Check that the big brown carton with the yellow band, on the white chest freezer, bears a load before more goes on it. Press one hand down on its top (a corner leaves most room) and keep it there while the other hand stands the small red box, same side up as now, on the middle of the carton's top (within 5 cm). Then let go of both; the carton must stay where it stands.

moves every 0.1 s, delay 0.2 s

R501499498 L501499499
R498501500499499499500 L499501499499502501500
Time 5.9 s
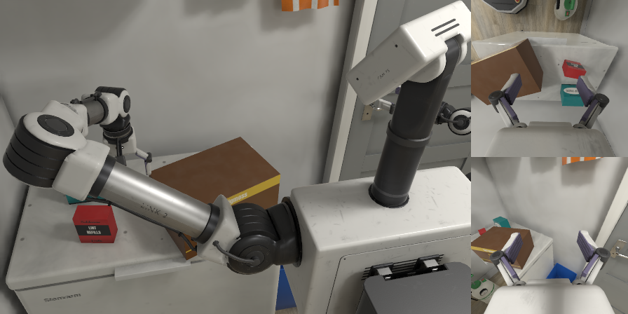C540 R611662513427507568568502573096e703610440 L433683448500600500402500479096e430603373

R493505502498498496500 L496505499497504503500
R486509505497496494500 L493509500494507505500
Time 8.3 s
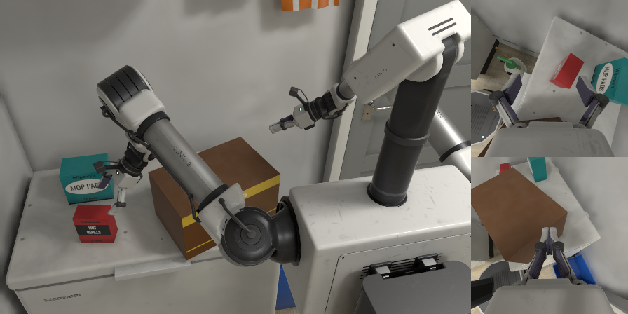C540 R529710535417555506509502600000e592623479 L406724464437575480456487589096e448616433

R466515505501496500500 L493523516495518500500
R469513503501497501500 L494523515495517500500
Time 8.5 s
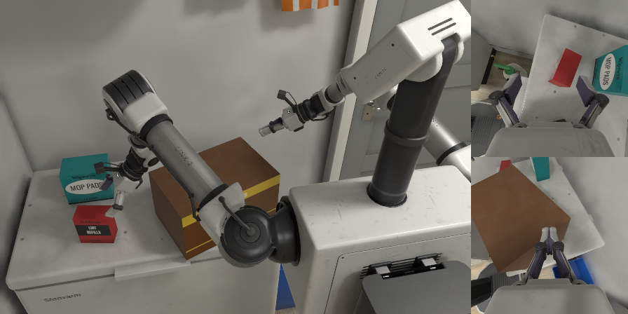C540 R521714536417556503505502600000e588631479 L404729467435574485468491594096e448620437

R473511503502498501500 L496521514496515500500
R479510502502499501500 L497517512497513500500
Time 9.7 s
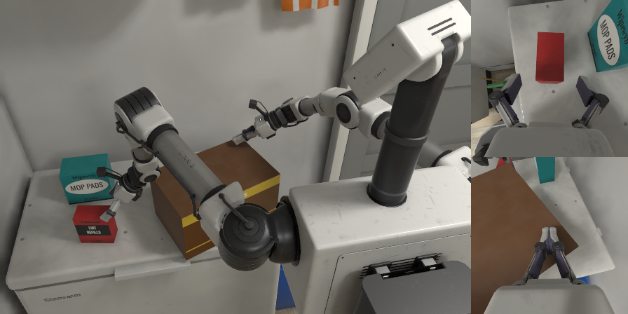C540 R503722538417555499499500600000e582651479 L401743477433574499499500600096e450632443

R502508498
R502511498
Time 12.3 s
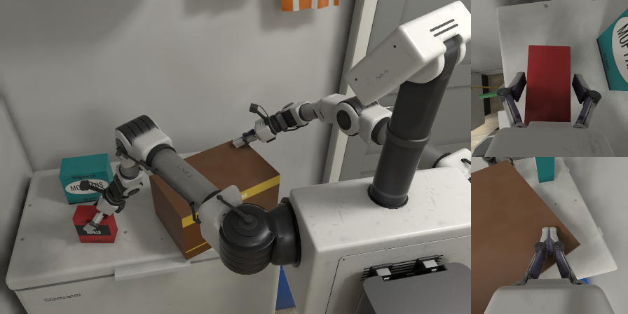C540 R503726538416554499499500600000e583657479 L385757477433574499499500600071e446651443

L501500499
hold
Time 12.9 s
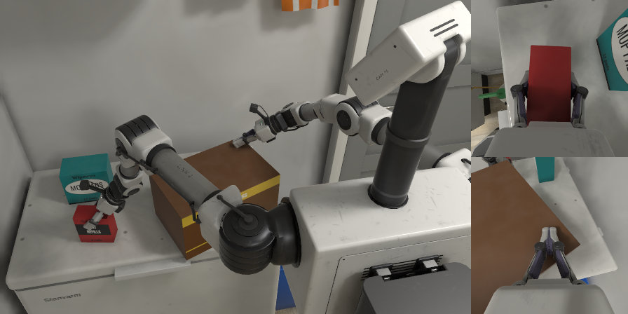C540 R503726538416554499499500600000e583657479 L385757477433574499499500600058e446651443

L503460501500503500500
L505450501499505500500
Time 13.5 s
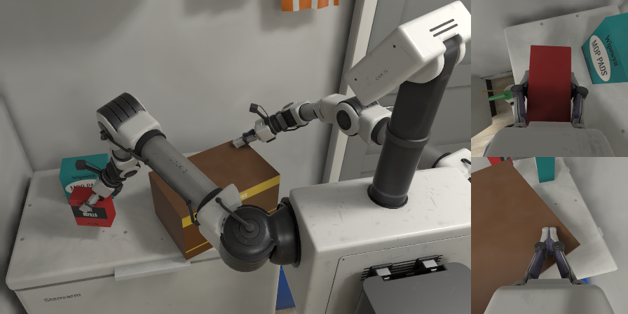C540 R503726538416554499499500600000e583657479 L388732478433574507510500600058e442627433

L531452509500513500500
L536455511500513500500
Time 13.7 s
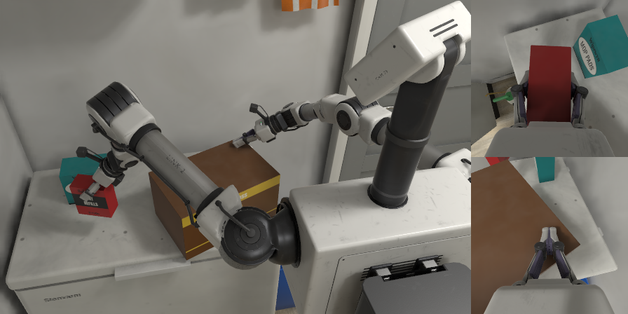C540 R503726538416554499499500600000e583657480 L393721480434574513519500598058e441617427

L542460512499514500500
L545466513499514500500
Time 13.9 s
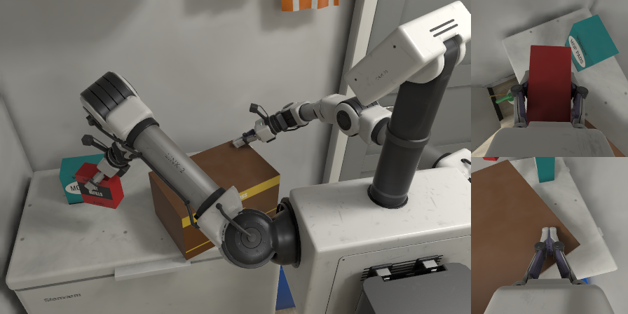C540 R503726538416554499499500600000e583657480 L400712482436574519529500596058e443609423

L549470514500514500500
L551475514500514500500
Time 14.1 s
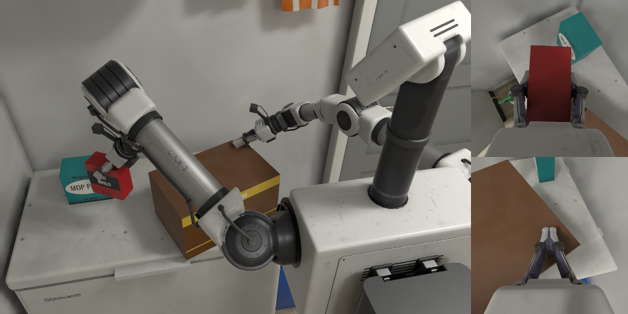C540 R503726538416554499499500600000e583657479 L409704484438574525538500592058e447602422

L553479515500515500500
L554482515500515500500
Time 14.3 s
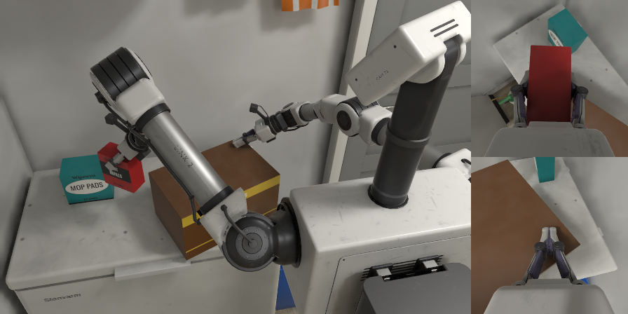C540 R503726538416554499499500600000e583657479 L420699487440574531547500588058e453596423

L556485515500515499500
L557489515500515499500
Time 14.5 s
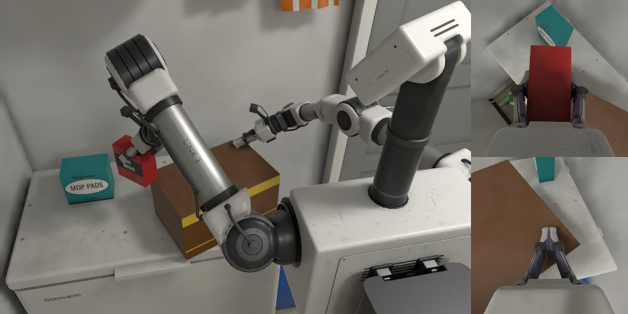C540 R503726538416554499499500600000e583657479 L431695490444574537556501583058e462591425

L556492515500514499500
L556495515500513499500
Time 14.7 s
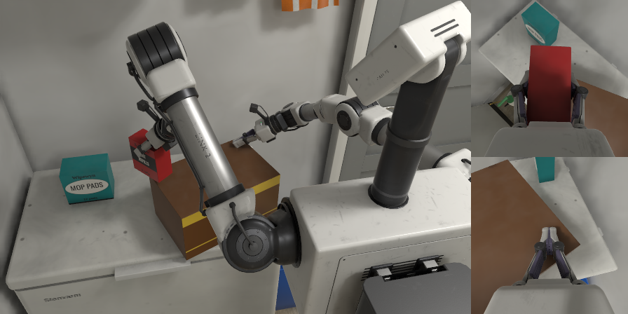C540 R503726538416554499499500600000e583657479 L442693493448574543564500577058e472586428

L557499515500513499500
L556502515500513500500
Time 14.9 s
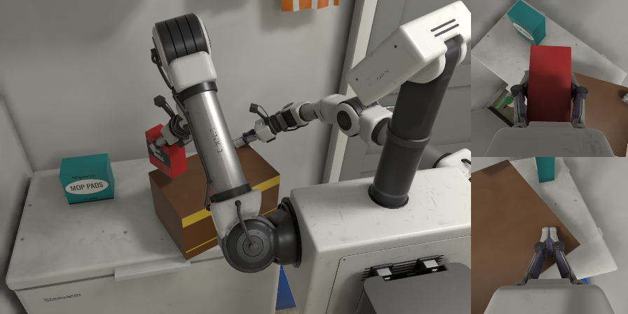C540 R503726538416554499499500600000e583657479 L454692496452574547571500571058e484584431

L552505513500511500500
L546508511500509499500
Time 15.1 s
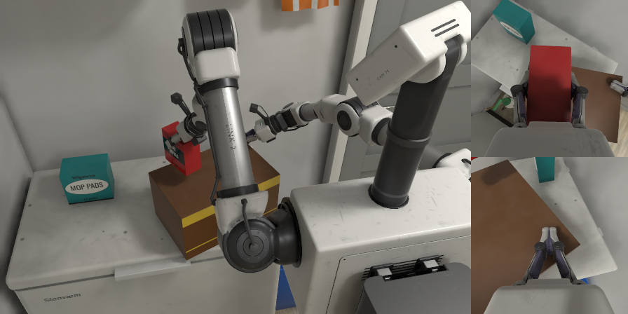C540 R503726538416554499499500600000e583657479 L465692499456574551577501564058e497583434

L537511509500507499500
L528512507
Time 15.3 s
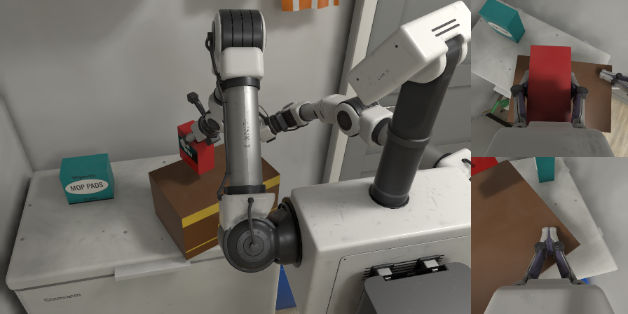C540 R503726538416554499499500600000e583657479 L475694502459574554580501559058e509585437

L518512505500502499500
L511512503
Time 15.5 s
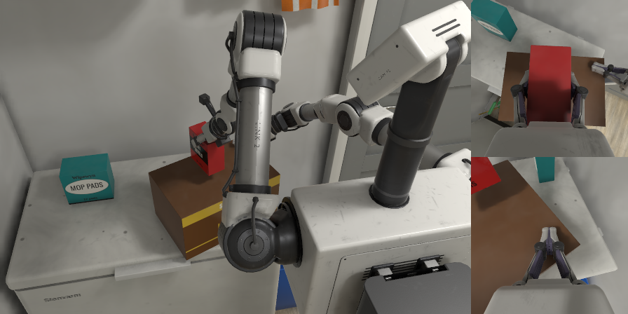C540 R503726538416554499499500600000e583657479 L481696503461574555582501557058e516587439

L505508501
hold
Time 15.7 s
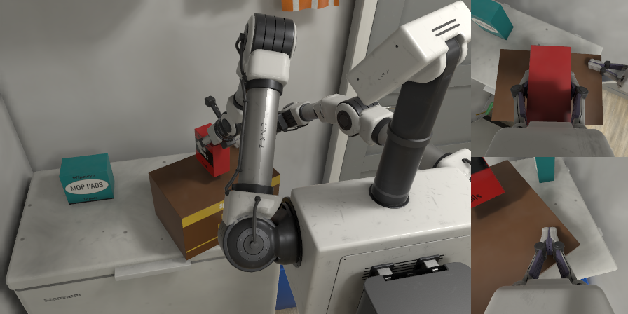C540 R503726538416554499499500600000e583657479 L483699504462574555583500556058e519589441

hold
hold
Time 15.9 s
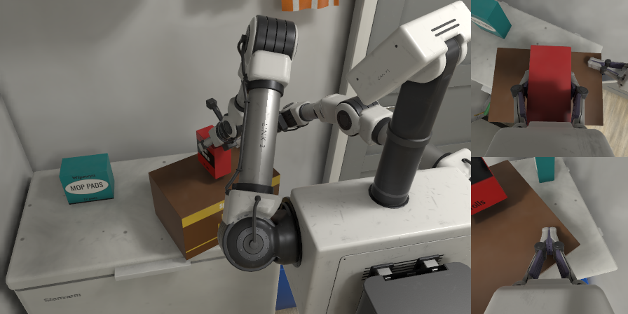C540 R503726538416554499499500600000e583657479 L483700504462574555583500556058e519590441

L500507500
L500515500
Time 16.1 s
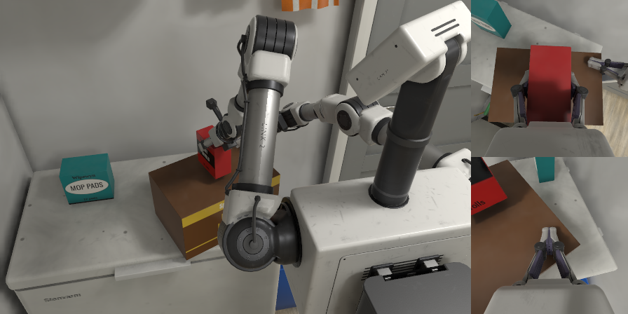C540 R503726538416554499499500600000e583657479 L483700504462574555583500556058e519590441

L501517500
L501514500
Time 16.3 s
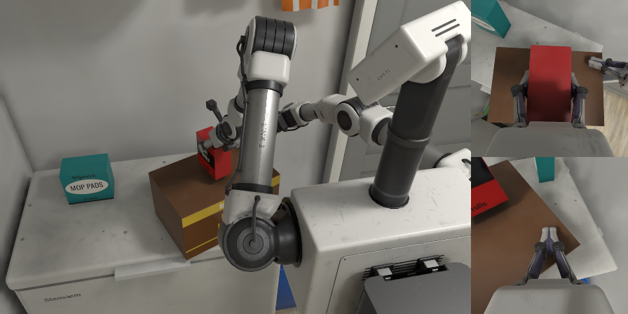C540 R503726538416554499499500600000e583657479 L483703504462574555583500556058e518592443

L501509500
L501506499
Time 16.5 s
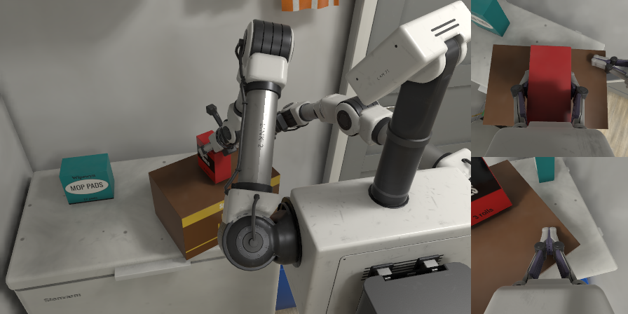C540 R503726538416554499499500600000e583657479 L483706504462574555583500556058e518594445

L501503499
hold
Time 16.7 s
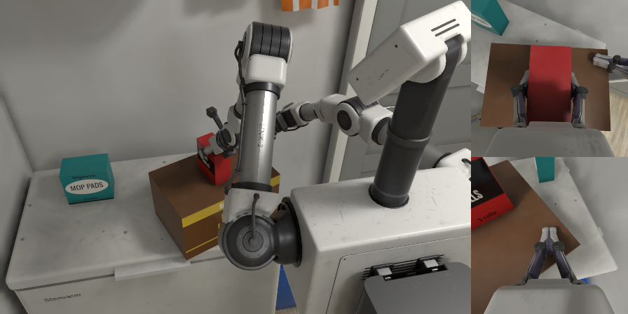C540 R503726538416554499499500600000e583657479 L483708504462574555583500556058e518595446

hold
L500501500500500500538
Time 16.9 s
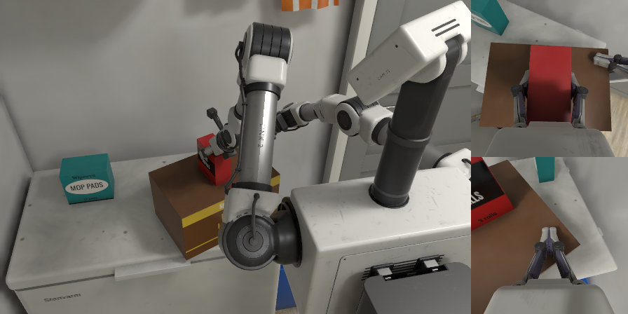C540 R503726538416554499499500600000e583657479 L483708504462574556583500556058e518595446

hold
hold
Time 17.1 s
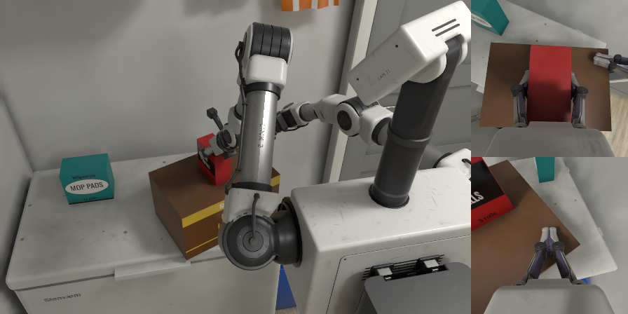C540 R503726538416554499499500600000e583657479 L483708504462574556583500556062e518595446

hold
L501498500
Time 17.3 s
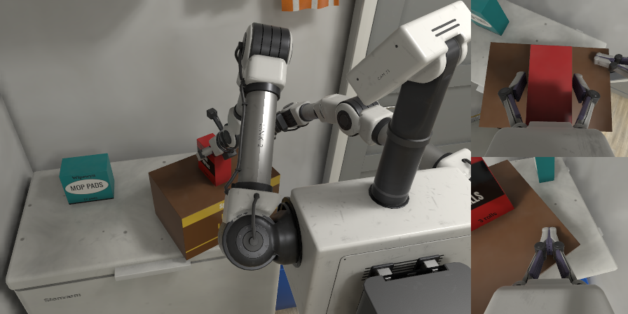C540 R503726538416554499499500600000e583657479 L483708504462574556583500556096e518596446

L502490498
L501479495
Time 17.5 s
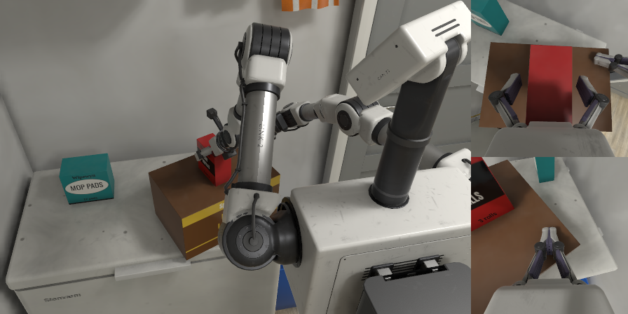C540 R503726538416554499499500600000e583657479 L483708504462574556583500556096e518595446

L498467491
L492459488
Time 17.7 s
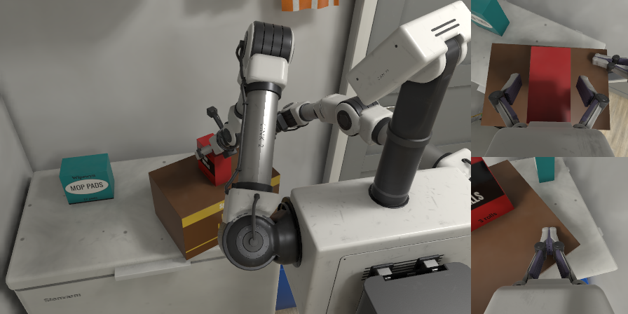C540 R503726538416554499499500600000e583657479 L484704503462574556583500556096e519592443

L484457486
R502506497500500498540 L477458486
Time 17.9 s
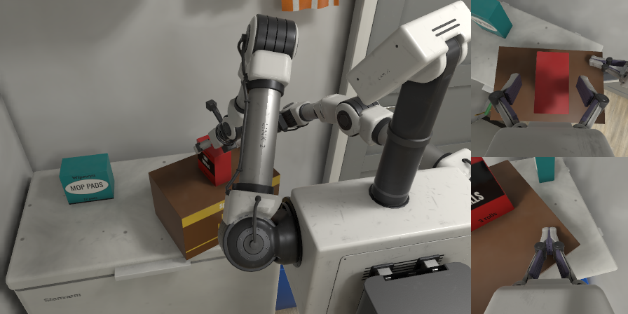C540 R503726538416554499499500600000e583657479 L482695501462574556583500556096e518586437

R502498497500500498540 L475466488
R503488497499500498540 L476473490
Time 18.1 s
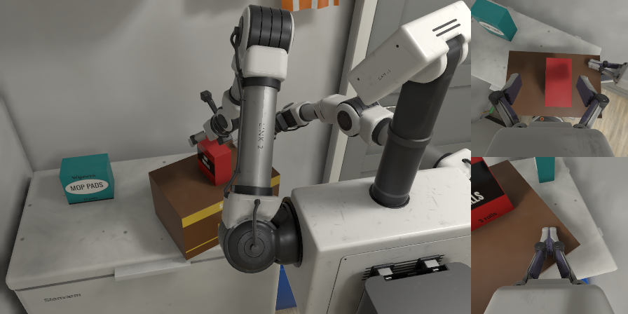C540 R503726538416554499499499600000e583657479 L477686498462574556583500556096e512578429

R506476498500500499540 L480481492
R510466498500500500540 L486486492
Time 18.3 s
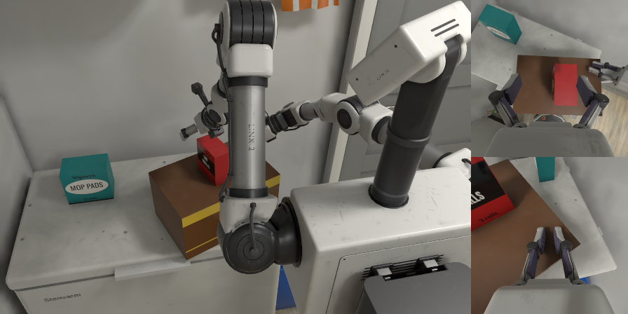C540 R503725538416555499499500600046e582654479 L472681496463574556583500556096e504574423

R514466497500500500537 L494492494
R516470497
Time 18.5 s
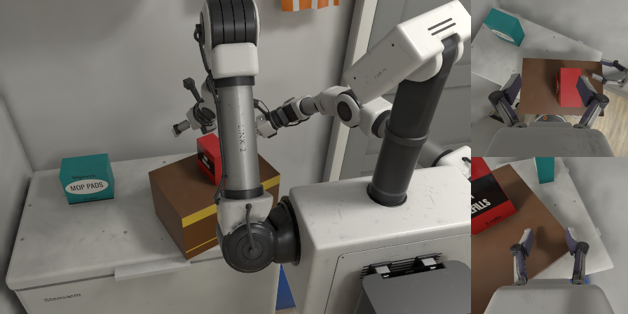C540 R505718538416555500499500600070e582646479 L468678495463574556583500556096e499572419

R514478498
R511486499 L501500500
